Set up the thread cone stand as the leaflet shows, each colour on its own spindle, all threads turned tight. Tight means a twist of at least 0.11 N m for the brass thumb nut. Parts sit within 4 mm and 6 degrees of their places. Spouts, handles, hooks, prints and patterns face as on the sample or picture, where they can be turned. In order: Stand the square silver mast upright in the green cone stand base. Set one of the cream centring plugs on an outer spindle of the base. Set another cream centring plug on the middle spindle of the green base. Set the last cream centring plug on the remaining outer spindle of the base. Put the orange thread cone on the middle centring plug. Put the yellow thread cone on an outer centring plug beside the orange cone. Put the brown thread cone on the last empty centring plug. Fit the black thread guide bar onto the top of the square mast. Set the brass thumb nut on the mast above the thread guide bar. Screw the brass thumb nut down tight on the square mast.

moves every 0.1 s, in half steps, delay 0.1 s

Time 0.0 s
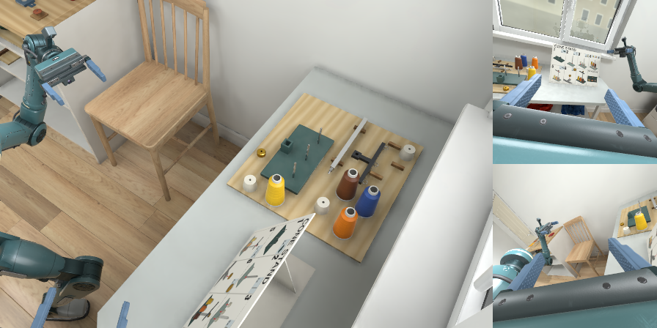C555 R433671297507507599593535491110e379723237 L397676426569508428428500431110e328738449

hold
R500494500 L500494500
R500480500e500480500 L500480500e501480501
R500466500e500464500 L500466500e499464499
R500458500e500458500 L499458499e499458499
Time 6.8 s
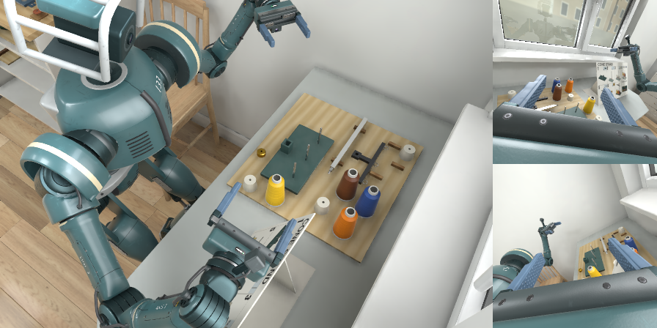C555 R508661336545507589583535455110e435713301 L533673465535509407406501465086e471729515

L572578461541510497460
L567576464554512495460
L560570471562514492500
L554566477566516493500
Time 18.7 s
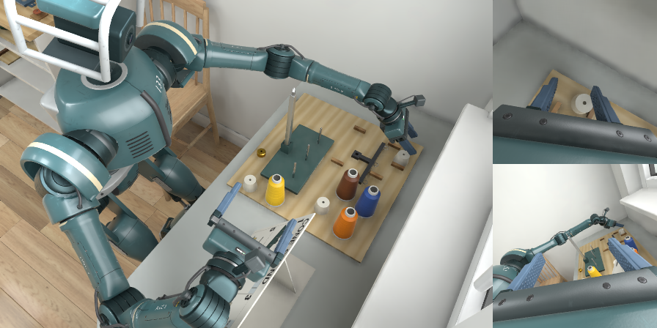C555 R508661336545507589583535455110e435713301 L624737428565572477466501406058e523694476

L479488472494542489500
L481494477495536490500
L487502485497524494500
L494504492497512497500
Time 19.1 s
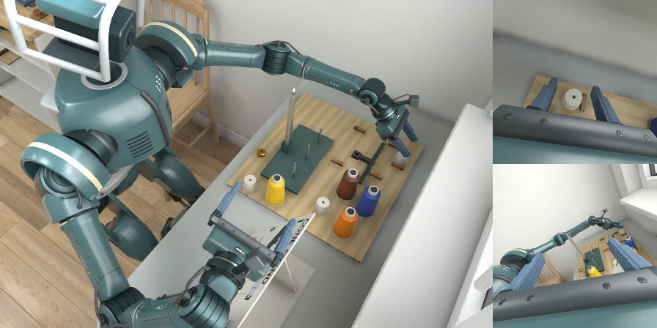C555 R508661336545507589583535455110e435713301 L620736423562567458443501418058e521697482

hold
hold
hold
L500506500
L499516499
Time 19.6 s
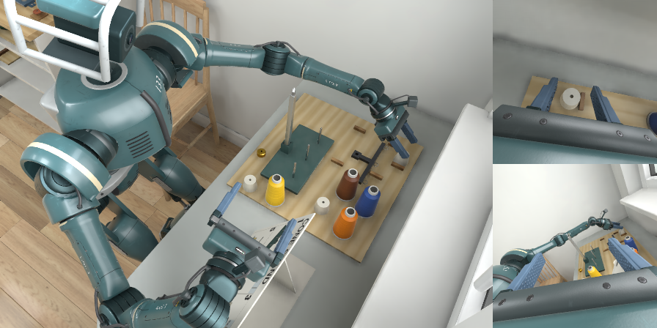C555 R508661336545507589583535455110e435713301 L620736423561566457442500418058e521697482

L499528499
L500536500500502500500
L497536500
L499530501
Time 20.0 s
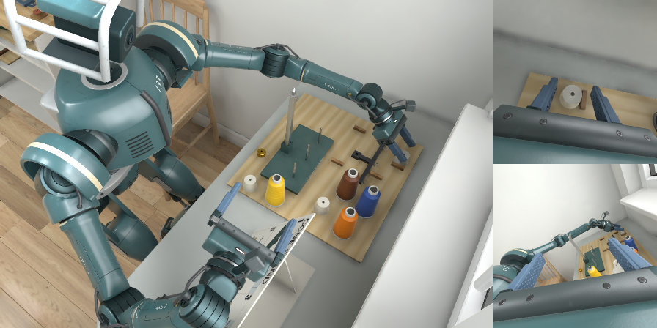C555 R508661336545507589583535455110e435713301 L620743423561566456441500419058e520700481

L500520500
L500512500
hold
hold
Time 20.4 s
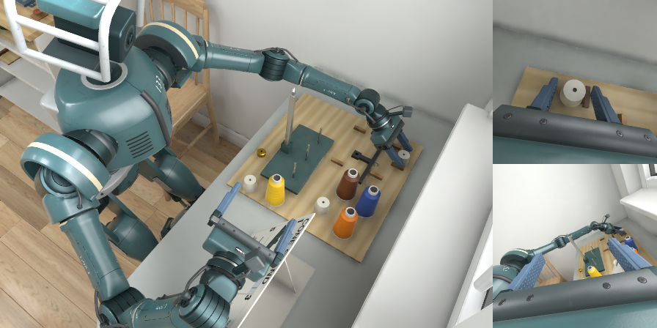C555 R508661336545507589583535455110e435713301 L620746423561566456441500419058e520701480

L500500500500500500497
L500500500500500500496
hold
L500500500500500500497
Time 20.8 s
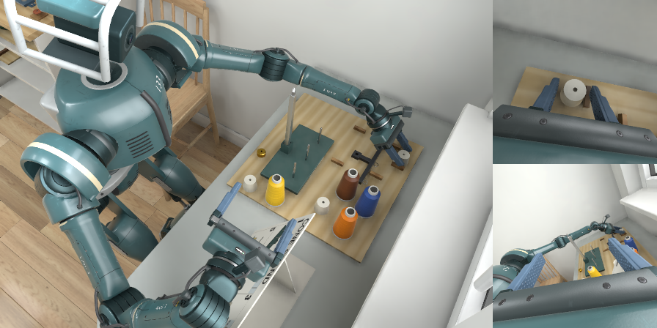C555 R508661336545507589583535455110e435713301 L620746423561566456441500419054e520701480

hold
L500500500500500500497
hold
L500500500500500500497
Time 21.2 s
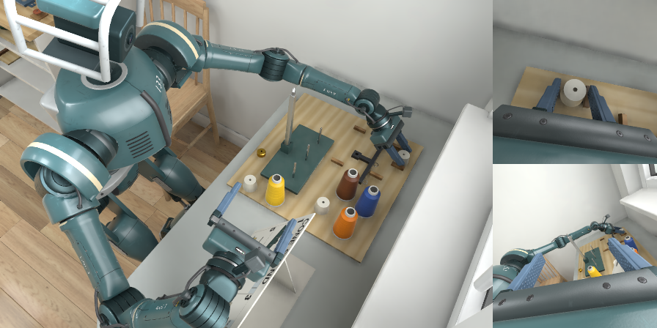C555 R508661336545507589583535455110e435713301 L620746423561566456441500419048e520701480

hold
L500500500500500500497
hold
L500500500500500500497
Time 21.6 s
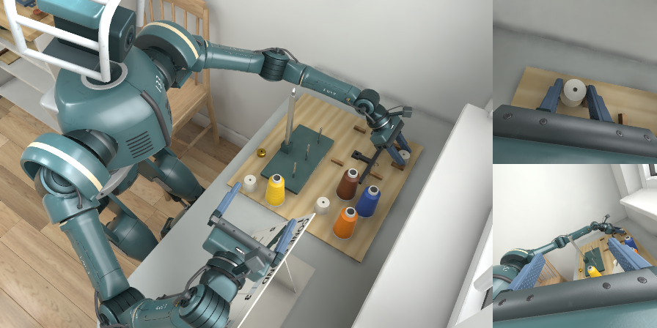C555 R508661336545507589583535455110e435713301 L620746423561566456441500419042e520701480

hold
L500500500500500500497
hold
L500500500500500500497
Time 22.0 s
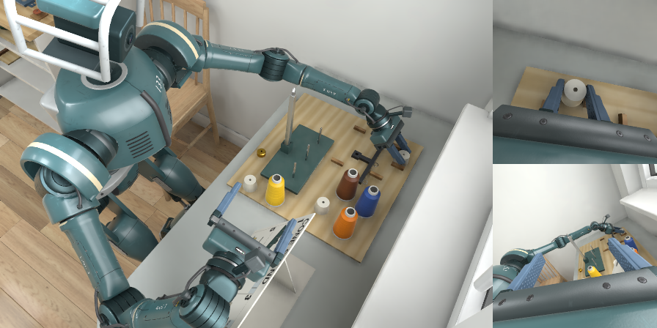C555 R508661336545507589583535455110e435713301 L620746423561566456441500419036e520701480

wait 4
L499490499
L494480500
L478468506
L458460510
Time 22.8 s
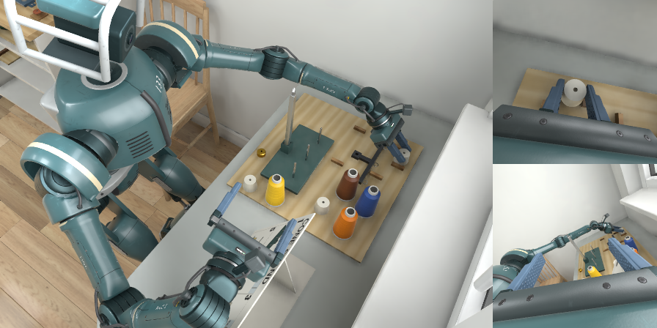C555 R508661336545507589583535455110e435713301 L618742423561566456442500419036e519700484

L433458514
L414458519
L405462523
L402462523500500500500
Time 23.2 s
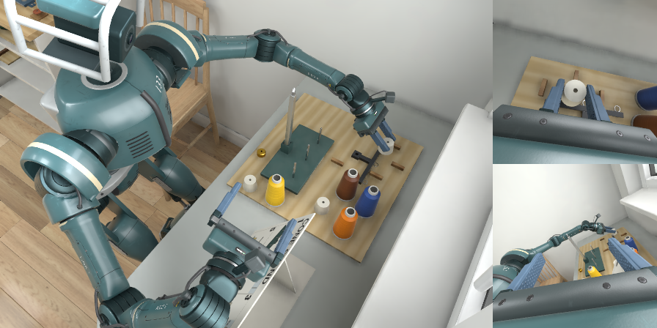C555 R508661336545507589583535455110e435713301 L600733428561566456442500419036e512697503

L399464521
L402466520
L400468522
L400470522
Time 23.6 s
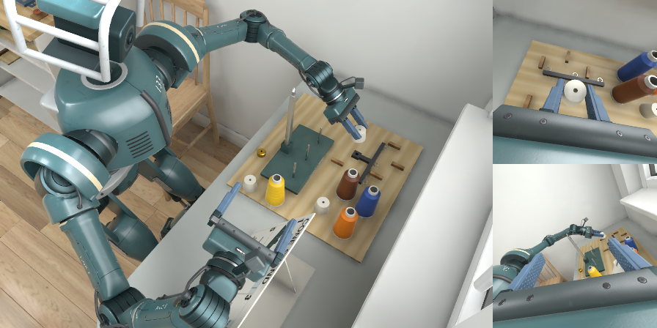C555 R508661336545507589583535455110e435713301 L578725433561566457442500419036e502690519

L403474522
L410482520
L434490515
L459496509
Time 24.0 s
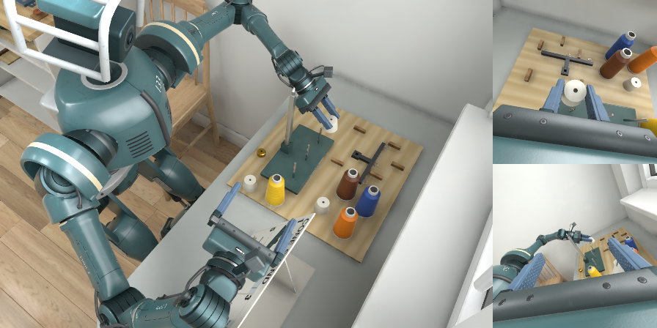C555 R508661336545507589583535455110e435713301 L559721438561566456442500419036e491681528

L480500504
hold
hold
L500500500
hold
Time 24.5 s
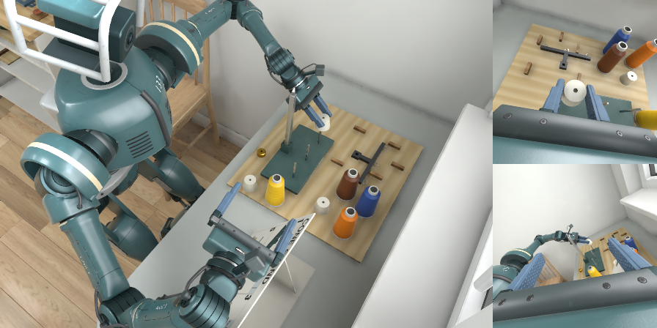C555 R508661336545507589583535455110e435713301 L557721438561566456442500419036e490680529

L500504500501500501500
L499510501503500506500
L499516501503500508500
L501522501502500507500
L501534501
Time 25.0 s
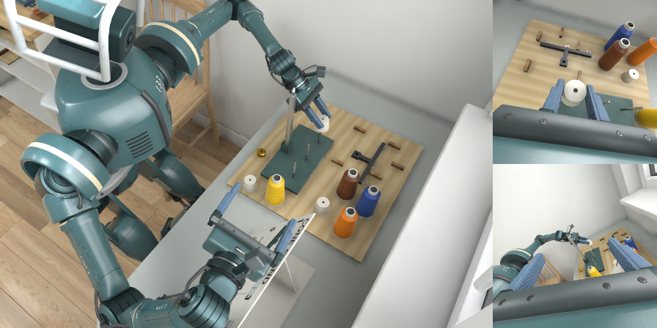C555 R508661336545507589583535455110e435713301 L556723438558570458442499419036e491681529

L500544500
L500554500
L500560500
L500556500
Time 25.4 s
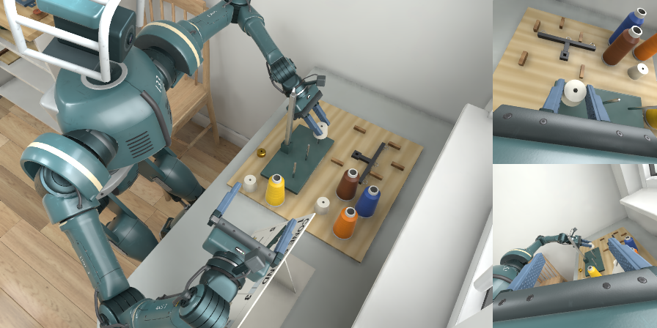C555 R508661336545507589583535455110e435713301 L556734438557570458442499419036e492684528

L500544500e505510494
L500528500e505506494
L500514500e501504499
Le501500499
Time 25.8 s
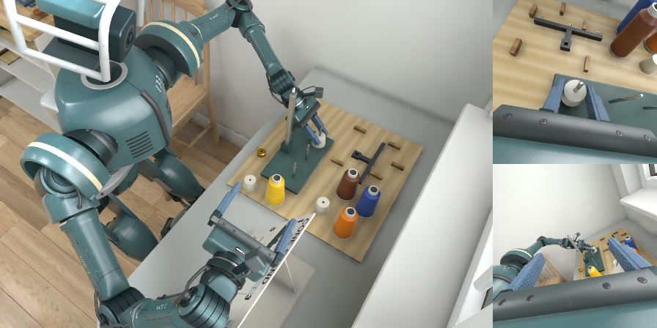C555 R508661336545507589583535455110e435713301 L556742438557570457442499419036e492686527

L499504501501500501500
hold
hold
L499504501501500501516
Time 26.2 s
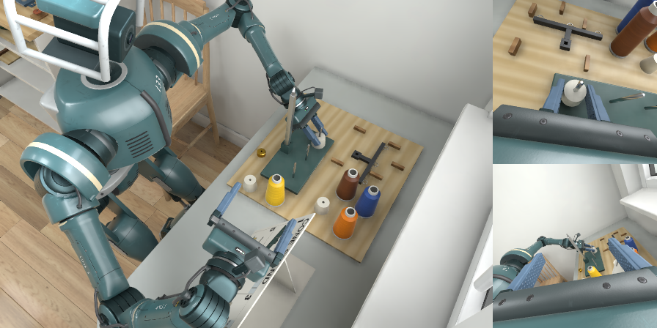C555 R508661336545507589583535455110e435713301 L556742438557570457441499419036e492686527

hold
hold
hold
hold
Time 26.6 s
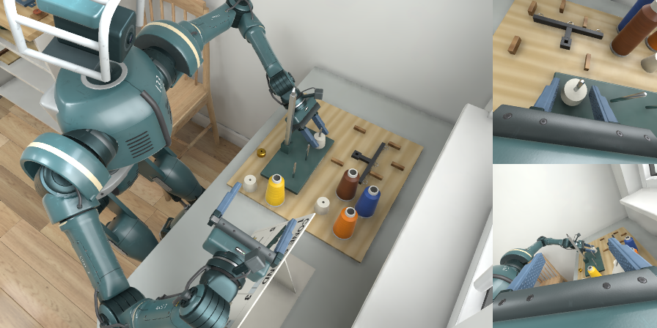C555 R508661336545507589583535455110e435713301 L556743438557571458441499419052e492686527

hold
R509502508494506500460 L497490503
R519504518486516503460 L495476506
R535508533476528505460 L492454514500502500500
R550516546468536508460 L494436521501506501500
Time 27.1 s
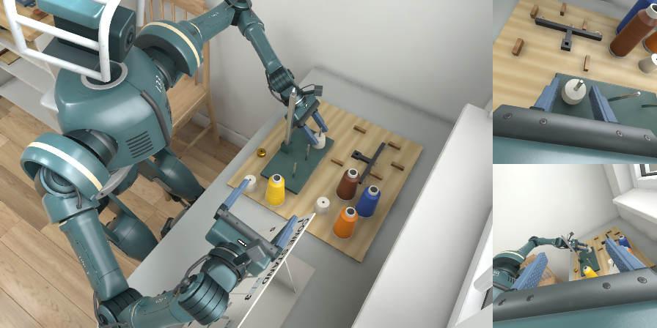C555 R513662340555517582576531442091e435710300 L555737440557571458441499419052e490683529

R560526559465540514467 L508426532503512503500
R567534566464544518500e544456506 L524422542504518504500
R570542568465544520500 L537428545504520504500
R569546570468542522500 L541440547504520504500
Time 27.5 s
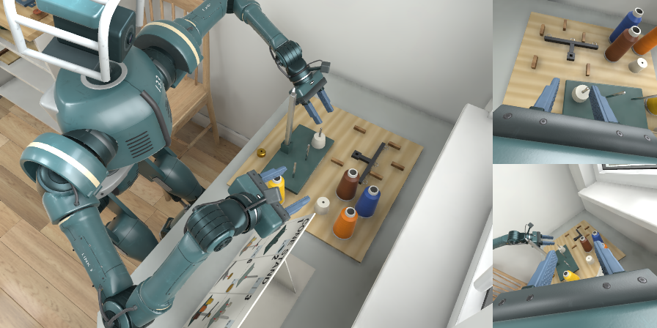C555 R527669354572544553550520415058e444701300 L560721449550573454432500427052e485675532

R563552567473538524500 L534462534502516504500
R560560564474536525500 L523480522500512503500
R556570560478534526500 L512494511
R550576558484532526500
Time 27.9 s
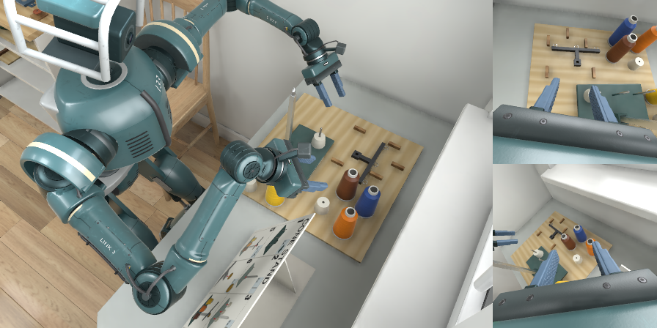C555 R541682368572565522522509403058e460692312 L566715454544575450426499433052e486675532

R544584555487528526500
R541590549488526524500
R534596543491522522500
R528600537494518519500e522526564
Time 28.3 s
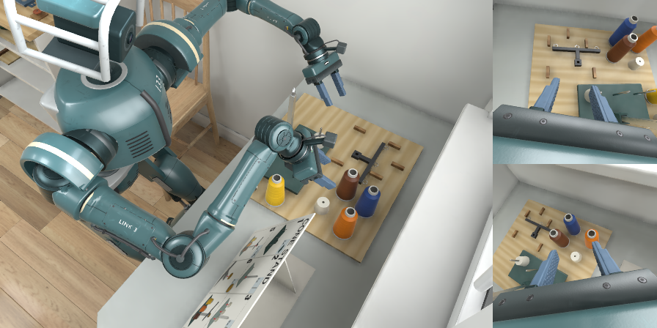C555 R550701379561579503501502400058e470691327 L566716454544575450426499433052e486675532

R522606529496514516500
R516606523498512511500
R512604517499508507500
R509596511
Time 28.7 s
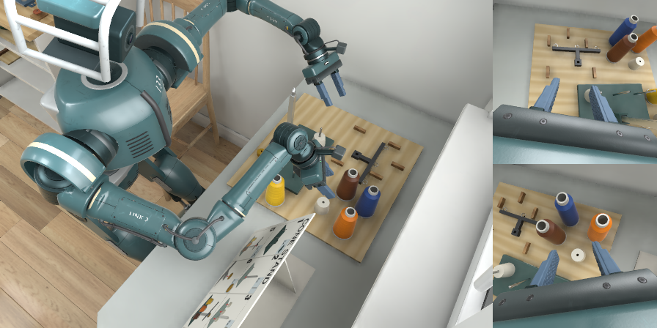C555 R554725384554584496492500400058e472699337 L566716454544575450426499433052e486675532

R503572506
R500546503500500500500
R501522501
hold
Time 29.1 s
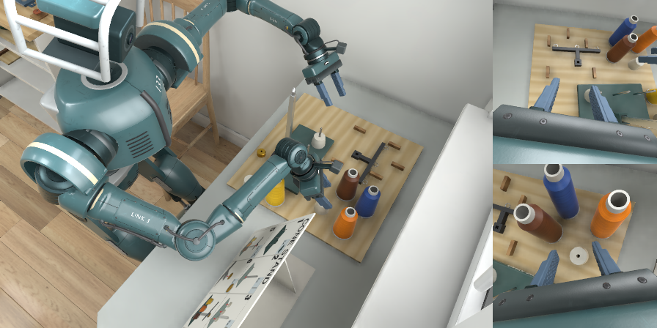C555 R555736385553584495492500400058e470704338 L566716454544575450426499433052e486675532

R500500500
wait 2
R499506499
R499516499
R496528499500502500500
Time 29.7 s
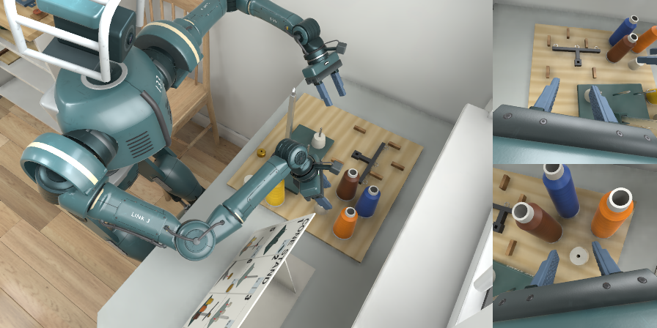C555 R555737385553584496492500400058e470705338 L566716454544575450426499433052e486675532

R496534499
R497532497
R499528499501500499500
R500520500
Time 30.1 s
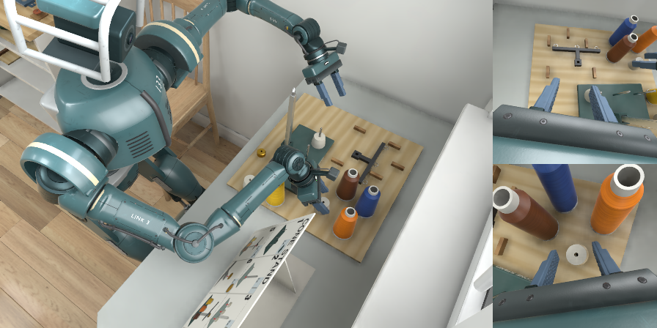C555 R554744385554584495491500400058e468708338 L566716454544575450426499433052e486675532

R500512500
hold
hold
R500500500500500500497
